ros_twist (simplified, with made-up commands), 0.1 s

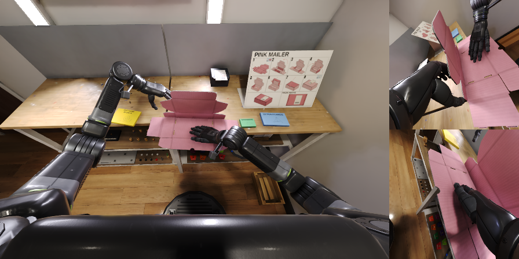R 396 -57 -19, 6 4 -100, 69 72 7, 30, tips 55 104 74, 27 143 97, 5 155 100, -17 145 98, -40 121 88. L 539 154 117, 2 -13 -99, -15 98 -13, 65, tips 15 -7 125, 21 -87 125, 4 -86 125, -13 -86 121, -27 -87 109. Base. Head 0 54. Camera 77 0 587, 56 0 -83, 0 -100 0

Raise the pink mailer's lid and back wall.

right_twist: {linear: {x: 0.029, y: 0.031, z: 0.061}, angular: {x: 0.00, y: 0.00, z: 0.00}}
right_gripper: {position: 0.014}
right_thumb: {thumb_x: 0.000, thumb_y: 0.000, thumb_z: 0.000}
right_index: {index_x: 0.000, index_y: 0.000, index_z: 0.000}
right_middle: {middle_x: 0.000, middle_y: 0.000, middle_z: 0.000}
right_ring: {ring_x: -0.010, ring_y: 0.008, ring_z: -0.005}
right_little: {little_x: 0.000, little_y: 0.000, little_z: 0.000}
left_twist: {linear: {x: 0.060, y: 0.162, z: 0.052}, angular: {x: -0.31, y: -0.08, z: 0.51}}
left_gripper: {position: 0.056}
left_thumb: {thumb_x: 0.000, thumb_y: -0.020, thumb_z: 0.000}
left_index: {index_x: 0.000, index_y: 0.014, index_z: 0.000}
left_middle: {middle_x: 0.000, middle_y: 0.015, middle_z: 0.000}
left_ring: {ring_x: 0.000, ring_y: 0.018, ring_z: 0.000}
left_little: {little_x: 0.002, little_y: 0.023, little_z: 0.001}
cmd_vel: {linear: {x: 0.000, y: 0.000}, angular: {z: 0.00}}
head: {pan: 0.00, tilt: 0.00}
